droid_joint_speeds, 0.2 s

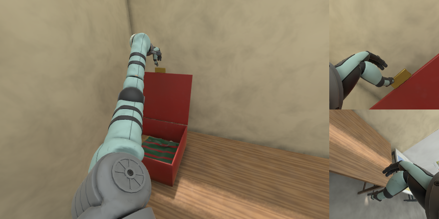R joints 25 64 -25 132 73 -90 69, 407 -238 1023, 0 0 -100, 97 25 0, 62, tips 12 2 105, 18 76 105, 4 76 105. L joints 56 80 25 43 55 -79 12, 427 810 1353, 36 31 -88, -66 -58 -48, 34, tips 13 -17 104, 18 -63 105, 4 -64 105. Torso joints 339. Base. Head 60 29. Camera 59 81 1495, 42 76 -50, 87 -50 -4

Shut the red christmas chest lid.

[0.00, 0.00, 0.00, 0.00, 0.00, 0.00, 0.00, 0.24, 0.000, 0.000, 0.000, 0.000, 0.000, 0.000, 0.000, 0.000, 0.000, 0.09, -0.01, -0.07, -0.14, -0.04, 0.11, -0.10, 0.54, 0.000, 0.000, 0.000, 0.000, 0.000, 0.000, 0.000, 0.000, 0.000, 0.000, 0.000, 0.000, 0.00, 0.00, 0.00]
